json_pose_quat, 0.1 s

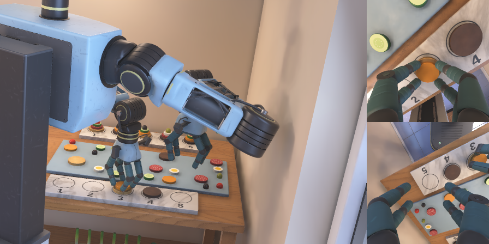R 332 -256 153, 0 0 -100, 0 100 0, 57, tips 19 -37 131, 19 37 131, -19 37 131, -19 -36 131. L 281 -94 40, 0 0 -100, -26 -96 0, 24, tips 19 20 131, 19 -20 131, -19 -20 131, -19 20 130. Base. Camera -997 -836 804, 85 39 -35, 45 -88 13
{"right": {"position": [0.332, -0.256, 0.153], "rotation": [0.000, 0.001, 1.000, 0.001], "gripper": 0.057, "thumb": [0.019, -0.037, 0.131], "index": [0.019, 0.037, 0.131], "middle": [-0.019, 0.037, 0.131], "ring": [-0.019, -0.036, 0.131]}, "left": {"position": [0.281, -0.094, 0.040], "rotation": [0.001, 0.991, -0.133, 0.002], "gripper": 0.024, "thumb": [0.019, 0.020, 0.131], "index": [0.019, -0.020, 0.131], "middle": [-0.019, -0.020, 0.131], "ring": [-0.019, 0.020, 0.130]}, "base": [0.000, 0.000, 0.000]}

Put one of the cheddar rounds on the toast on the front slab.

{"right": {"gripper": 0.058, "ring": [-0.019, -0.037, 0.131]}, "left": {"position": [0.288, -0.089, 0.056], "rotation": [0.003, 0.991, -0.133, 0.007], "gripper": 0.033, "thumb": [0.019, 0.025, 0.131], "index": [0.019, -0.025, 0.131], "middle": [-0.019, -0.025, 0.131], "ring": [-0.019, 0.026, 0.130]}}
